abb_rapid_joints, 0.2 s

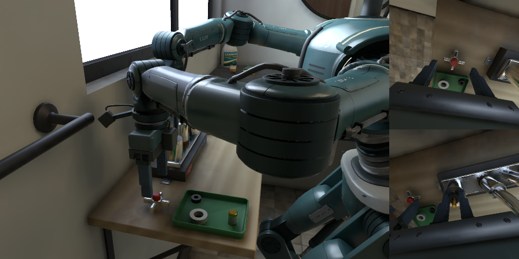R joints 102 -14 -101 61 -72 84 -108, 446 144 108, -1 0 -100, 1 -100 0, 21. L joints 95 63 -97 108 -88 88 -134, 431 295 71, -1 0 -100, 1 -100 0, 72. Torso joints 345. Base. Camera 229 762 392, 23 -89 -38, -97 -26 1
T_ROB_R: MoveAbsJ [102.4,-13.7,-100.6,60.9,-72.1,84.3,-107.9], vmax, fine, tool0;
T_ROB_R: g_MoveTo 20.8;
T_ROB_L: MoveAbsJ [95.3,62.5,-96.8,108.5,-87.9,87.9,-133.9], vmax, fine, tool0;
T_ROB_L: g_MoveTo 71.9;
Set_torso [344.7];
Set_base [0.0,0.0,0.0];

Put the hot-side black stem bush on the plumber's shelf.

T_ROB_R: g_MoveTo 12.6;
Set_base [-0.2,0.0,0.0];
